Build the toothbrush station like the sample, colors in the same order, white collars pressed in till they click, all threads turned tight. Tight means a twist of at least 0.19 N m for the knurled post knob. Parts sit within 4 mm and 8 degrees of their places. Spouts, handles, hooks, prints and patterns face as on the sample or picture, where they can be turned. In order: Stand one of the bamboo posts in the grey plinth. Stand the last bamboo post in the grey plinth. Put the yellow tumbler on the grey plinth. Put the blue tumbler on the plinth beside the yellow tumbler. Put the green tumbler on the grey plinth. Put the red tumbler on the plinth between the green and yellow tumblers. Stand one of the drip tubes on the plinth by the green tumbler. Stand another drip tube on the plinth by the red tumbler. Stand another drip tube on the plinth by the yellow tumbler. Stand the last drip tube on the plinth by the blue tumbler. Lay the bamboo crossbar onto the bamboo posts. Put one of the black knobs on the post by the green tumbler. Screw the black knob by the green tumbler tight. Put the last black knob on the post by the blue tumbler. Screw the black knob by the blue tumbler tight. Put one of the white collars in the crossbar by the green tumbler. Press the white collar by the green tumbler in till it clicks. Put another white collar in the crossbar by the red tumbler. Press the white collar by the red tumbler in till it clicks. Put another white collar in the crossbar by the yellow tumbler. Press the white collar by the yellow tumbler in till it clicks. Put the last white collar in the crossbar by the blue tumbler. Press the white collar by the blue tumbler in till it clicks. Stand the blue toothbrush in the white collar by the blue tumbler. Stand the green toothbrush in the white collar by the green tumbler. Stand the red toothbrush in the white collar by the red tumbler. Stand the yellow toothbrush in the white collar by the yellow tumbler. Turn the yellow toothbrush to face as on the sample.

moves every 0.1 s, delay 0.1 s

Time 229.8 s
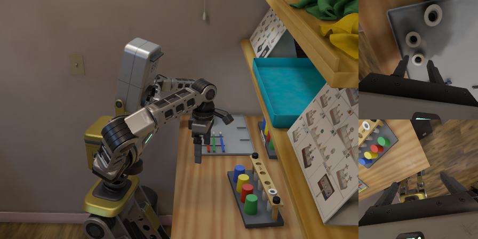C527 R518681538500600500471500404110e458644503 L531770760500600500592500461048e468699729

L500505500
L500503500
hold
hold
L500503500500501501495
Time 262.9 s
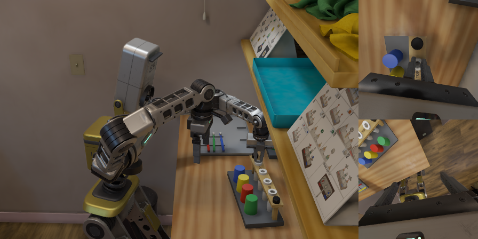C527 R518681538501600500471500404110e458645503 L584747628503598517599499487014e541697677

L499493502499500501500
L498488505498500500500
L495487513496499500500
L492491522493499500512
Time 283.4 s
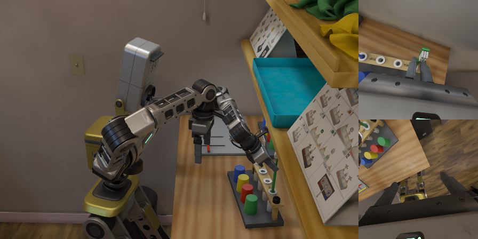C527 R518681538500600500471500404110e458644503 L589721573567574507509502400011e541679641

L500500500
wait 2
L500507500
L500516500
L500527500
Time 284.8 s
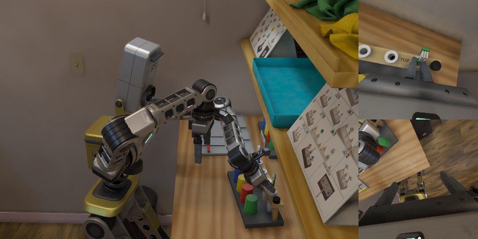C527 R518681538500600500471500404110e458644503 L589745573567574507509502400011e543690640

hold
L500501500500500501515
hold
hold
hold
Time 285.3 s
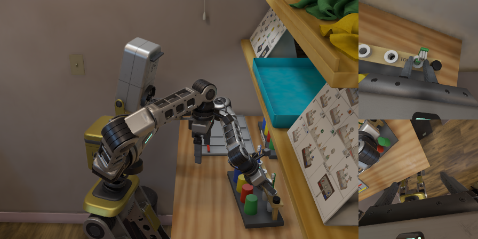C527 R518681538500600500471500404110e458644503 L589745573566574507509502400026e543690640

L499496500
L498492500
L493488500500498502500
L485486500500497504500
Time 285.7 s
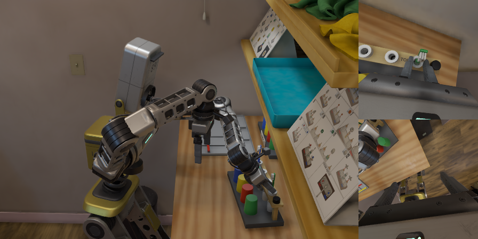C527 R518681538500600500471500404110e458644503 L588743574566575507509502400026e543689640

L474486499499494506500
L462487499498491509500
L455492504497489511500
L457496512497489511500
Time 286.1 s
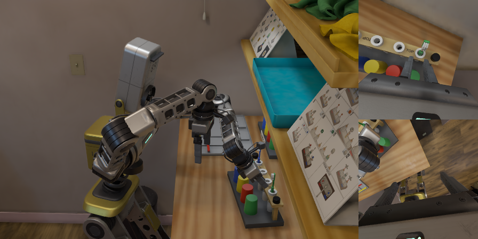C527 R518681538500600500471500404110e458644503 L576738574557581512519501402026e542685639

L463501524497488512500
L467505535496487513500
L472509545494486513500
L476510551493486513500
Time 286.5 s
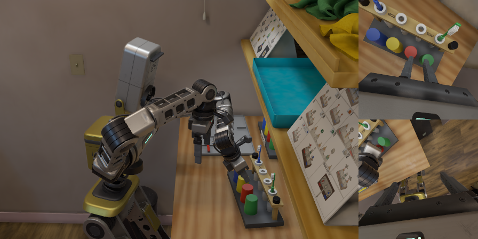C527 R518681538500600500471500404110e458644503 L559739588537592516538501408026e544686652

L480511553493486514500
L483512554493486513500
L485512554492486513500
L487511553491486512500
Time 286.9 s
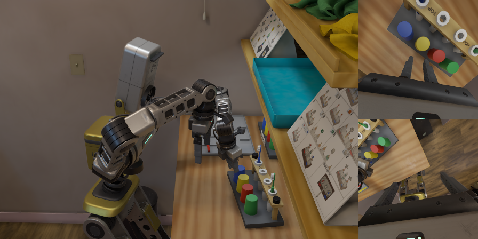C527 R518681538500600500471500404110e458644503 L553743608518597512554501416026e541692677

L487510553491486512500
L487510553491486511500
L488509552490486511500
L488508551489486510500
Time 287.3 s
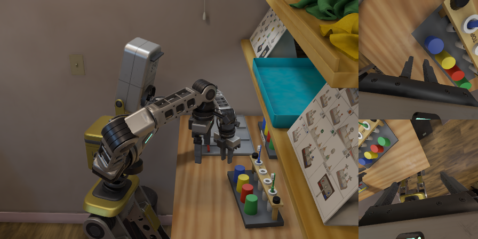C527 R518681538500600500471500404110e458644503 L549747631500600501570501428026e527698703

L488507551489486509500
L488506551489486509500
L488504551488486508500
L488503551488486507500
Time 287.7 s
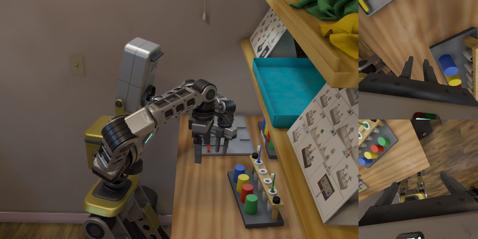C527 R518681538500600500471500404110e458644503 L545750653487598483583501444026e504700721

L488503551488486506500
L488502551487486506500e449500513
L489502550486486506500e455502509
L489502550486487505500e462502505
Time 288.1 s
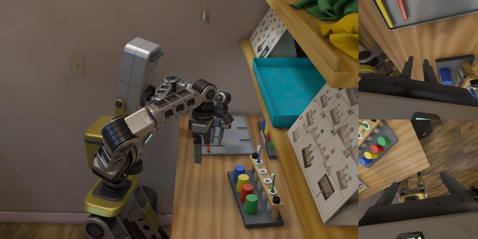C527 R518681538500600500471500404110e458645503 L540751675484591462593501462026e482700728

L490503550487487504500e468500503
L491505551487486503500e476500501
L492509551486486502500e483501501
L493512550486487502500e492503500
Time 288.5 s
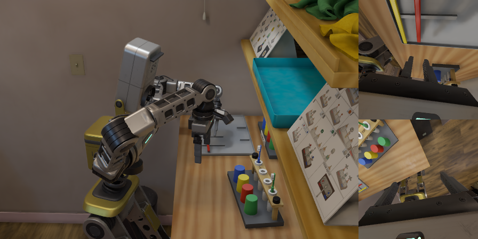C527 R518681538500600500471500404110e458644503 L537752697488580441598501482026e471700729

Re500501501 L494516544488489501500e501505500
L496520535491491500500
L498520523494494500500
L500517512498497500500
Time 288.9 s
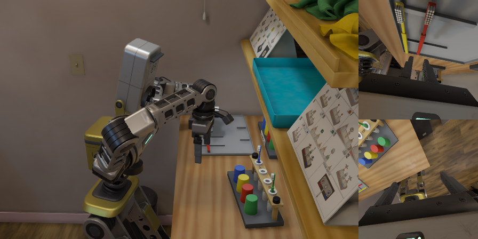C527 R518681538500600500471500404110e458645503 L535760715498568426600501498026e473702729

L500511504500498500500
L500506501
hold
hold
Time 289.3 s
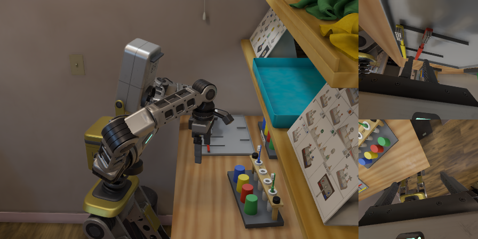C527 R518681538500600500471500404110e458645503 L536764716499568426600501499026e474702729

hold
L500507499
L500514499
L500518500
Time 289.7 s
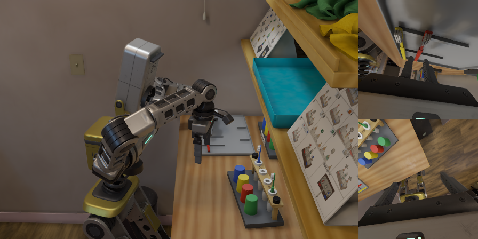C527 R518681538500600500471500404110e458645503 L536766716499568426600501499026e475702728

L500518501
L500513500
L500506500500500501482
hold
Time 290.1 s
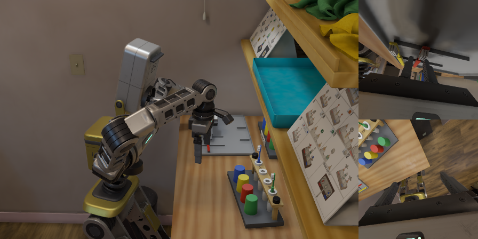C527 R518681538500600500471500404110e458645503 L536772716499568426600501499020e478703728

L500501500
hold
hold
L500501500500500500496
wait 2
L500497498501501500500
L502492495502502500500
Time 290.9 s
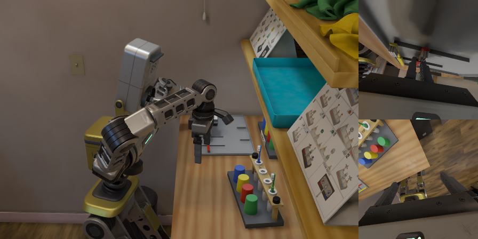C527 R518681538500600500471500404110e458645503 L536772716498568426600501499011e478703728

L504486488505504500500
L507482481507507500500
L510479473510510499500
L513477467512512499500
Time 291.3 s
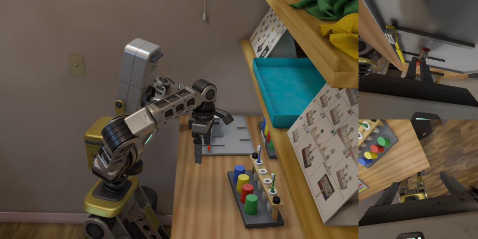C527 R518681538500600500471500404110e458645503 L538766710493574433600501491011e476701728

L514477463513513498500
L515478462513514498500
L516480462514514497500
L517480462514513496500
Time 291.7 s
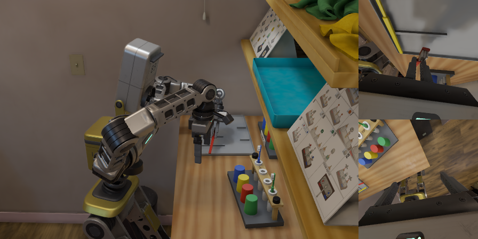C527 R518681538500600500471500404110e458645503 L543756694485586451596501472011e482700728

L517480462513513495500
L517480462513514495500
L517481463513514494500
L517480463512514494500
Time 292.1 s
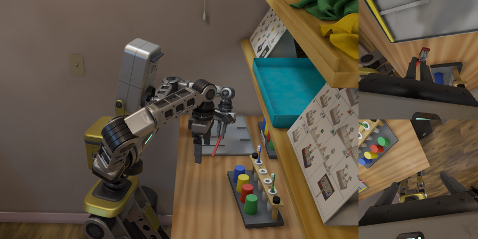C527 R518681538500600500471500404110e458645503 L550748677484595472589501454011e496700724

L518480462512514493500e542493483
Re500497498 L518480462512514492500e543489479
L518479462512514491500e542487475
L518479462511513491500
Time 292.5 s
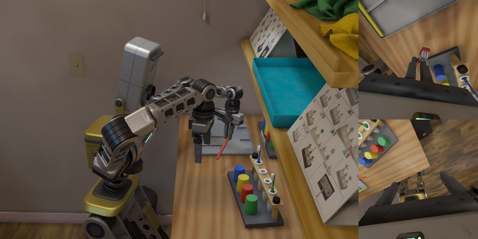C527 R518681538500600500471500404110e458644502 L556739661492599492577501437011e514697715

L519478461510513491500
L520478461510514490500
L520478461510514489500
L519479461509514488500
